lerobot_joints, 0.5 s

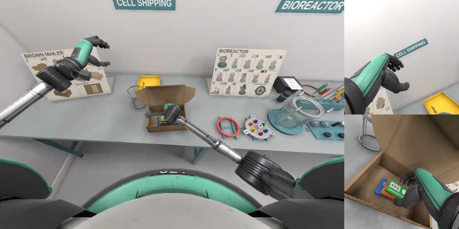R joints 22 12 -54 93 -6 -69 55, 454 26 53, 4 5 -100, 100 5 4, 55, tips 15 11 124, 21 81 126, 4 81 126, -13 81 122, -28 82 109. L joints 12 65 -17 109 -2 -8 76, 583 288 355, 74 -32 -59, -61 6 -79, 50, tips 15 -15 124, 21 -79 125, 4 -80 125, -12 -80 121, -28 -82 109. Torso joints 360. Base. Head 0 54. Camera 85 0 625, 56 0 -83, 0 -100 0
{"right_j1.pos": 22.2, "right_j2.pos": 12.2, "right_j3.pos": -53.6, "right_j4.pos": 93.2, "right_j5.pos": -6.0, "right_j6.pos": -69.4, "right_j7.pos": 55.4, "right_grip.pos": 57, "right_thumb_x.pos": 15.1, "right_thumb_y.pos": 10.8, "right_thumb_z.pos": 124.3, "right_index_x.pos": 21.0, "right_index_y.pos": 80.6, "right_index_z.pos": 125.6, "right_middle_x.pos": 4.3, "right_middle_y.pos": 80.7, "right_middle_z.pos": 125.5, "right_ring_x.pos": -12.5, "right_ring_y.pos": 80.6, "right_ring_z.pos": 122.0, "right_little_x.pos": -27.6, "right_little_y.pos": 81.7, "right_little_z.pos": 109.5, "left_j1.pos": 12.4, "left_j2.pos": 65.2, "left_j3.pos": -17.1, "left_j4.pos": 109.3, "left_j5.pos": -2.5, "left_j6.pos": -8.3, "left_j7.pos": 76.3, "left_grip.pos": 52, "left_thumb_x.pos": 14.9, "left_thumb_y.pos": -14.6, "left_thumb_z.pos": 124.4, "left_index_x.pos": 21.0, "left_index_y.pos": -79.2, "left_index_z.pos": 125.5, "left_middle_x.pos": 3.7, "left_middle_y.pos": -79.5, "left_middle_z.pos": 125.2, "left_ring_x.pos": -12.2, "left_ring_y.pos": -80.1, "left_ring_z.pos": 121.4, "left_little_x.pos": -27.7, "left_little_y.pos": -81.5, "left_little_z.pos": 109.4, "t1.pos": 359.6, "forward.pos": 0.0, "left.pos": 0.0, "turn_left.pos": 0.0, "pan.pos": 0.0, "tilt.pos": 54.3}

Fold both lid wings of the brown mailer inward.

{"right_j1.pos": 23.7, "right_j2.pos": 13.0, "right_j3.pos": -53.7, "right_j4.pos": 96.9, "right_j5.pos": -4.1, "right_j6.pos": -73.3, "right_j7.pos": 54.9, "right_grip.pos": 55, "right_thumb_x.pos": 14.7, "right_thumb_y.pos": 13.2, "right_thumb_z.pos": 124.3, "right_index_x.pos": 20.9, "right_index_y.pos": 80.8, "right_index_z.pos": 125.6, "right_middle_x.pos": 4.3, "right_middle_y.pos": 80.9, "right_middle_z.pos": 125.5, "right_ring_x.pos": -12.5, "right_ring_y.pos": 81.0, "right_ring_z.pos": 122.0, "right_little_x.pos": -27.6, "right_little_y.pos": 82.6, "right_little_z.pos": 109.4, "left_j1.pos": 12.4, "left_j2.pos": 65.3, "left_j3.pos": -17.1, "left_j4.pos": 109.3, "left_j5.pos": -2.4, "left_j6.pos": -8.3, "left_j7.pos": 76.3, "left_grip.pos": 52, "left_thumb_x.pos": 15.0, "left_thumb_y.pos": -14.5, "left_thumb_z.pos": 124.4, "left_index_x.pos": 21.0, "left_index_y.pos": -79.0, "left_index_z.pos": 125.4, "left_middle_x.pos": 3.8, "left_middle_y.pos": -79.6, "left_middle_z.pos": 125.2, "left_ring_x.pos": -12.1, "left_ring_y.pos": -80.3, "left_ring_z.pos": 121.4, "left_little_x.pos": -27.7, "left_little_y.pos": -81.7, "left_little_z.pos": 109.4, "t1.pos": 359.1, "forward.pos": 0.0, "left.pos": -0.1, "turn_left.pos": 0.0, "pan.pos": 0.0, "tilt.pos": 54.3}
